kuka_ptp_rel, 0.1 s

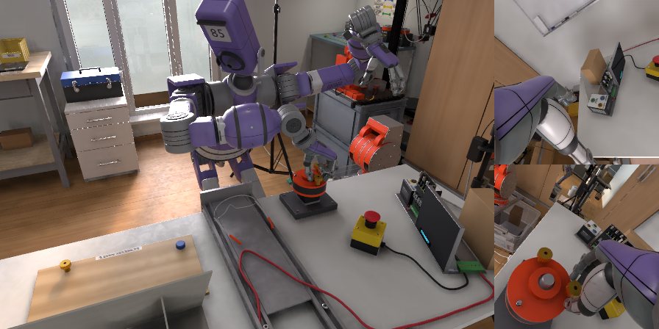R joints 131 24 -87 99 98 -58 -3, 494 79 137, 0 -2 -100, 21 98 -1, 29, tips 15 24 125, 24 69 125, 6 68 125, -10 40 65. L joints 153 82 -63 119 89 -115 51, 379 372 335, 0 0 -100, -94 -34 0, 96, tips 15 12 123, 21 -106 124, 4 -106 125, -13 -107 122. Torso joints 296. Base. Camera 1212 -469 688, -79 35 -50, 41 91 -1

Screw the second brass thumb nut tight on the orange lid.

R: PTP_REL {A1 -2.79, A2 -3.45, A3 4.09, A4 -6.55, A5 4.01, A6 -7.78, A7 -14.74}
R: GRIP(28.8)
L: PTP_REL {A1 -0.06, A2 0.14, A3 -0.02, A4 0.12, A5 0.02, A6 0.09, A7 0.00}
